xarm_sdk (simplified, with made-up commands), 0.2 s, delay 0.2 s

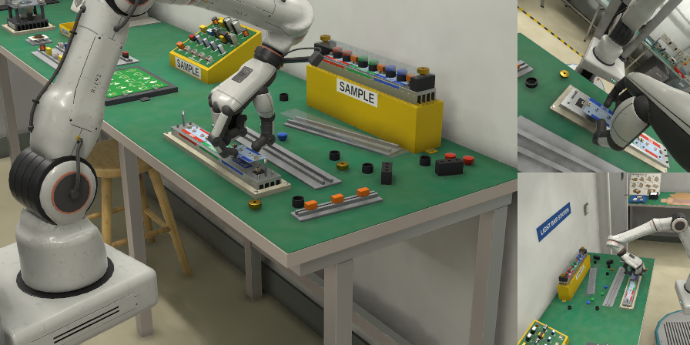R 491 -20 43, 1 -1 -100, -97 23 -1, 18, tips 24 39 155, 24 94 156, 9 63 94, -14 59 84, -30 58 76. Base. Camera -604 -1176 688, 64 66 -39, 71 -71 -3
arm.set_servo_cartesian([490.8, -19.9, 43.5, -179.6, -0.4, -103.2])
arm.set_gripper_position(114)
arm.move_thumb(23.8, 38.6, 154.6)
arm.move_index(24.2, 93.8, 155.9)
arm.move_middle(8.9, 62.5, 94.4)
arm.move_ring(-13.6, 58.8, 84.2)
arm.move_little(-30.3, 57.6, 76.3)
base.move(0.0, 0.0, 0.0)

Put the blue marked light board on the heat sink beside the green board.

arm.set_servo_cartesian([487.8, -17.9, 38.4, -180.0, 0.0, -103.6])
arm.set_gripper_position(96)
arm.move_thumb(23.9, 39.7, 153.6)
arm.move_index(24.3, 92.5, 155.2)
arm.move_middle(8.9, 62.1, 94.6)
arm.move_ring(-13.9, 58.5, 84.2)
arm.move_little(-29.8, 57.3, 76.5)
base.move(0.1, 0.0, 0.0)
